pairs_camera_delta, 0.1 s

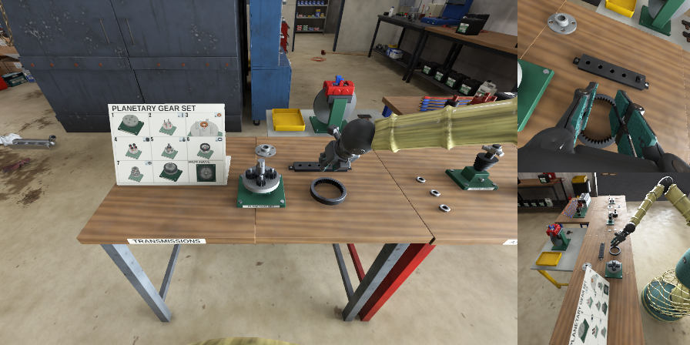R 241 -32 779, -2 24 97, 100 -4 3, 32. Base. Camera 1449, 0 -77 -64

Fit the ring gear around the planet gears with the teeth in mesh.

position x=+45 y=+20 z=+12 rotation rx=+2.5 ry=+0.4 rz=+1.0 | base forward=+0 left=+0 turn_left=+0.0
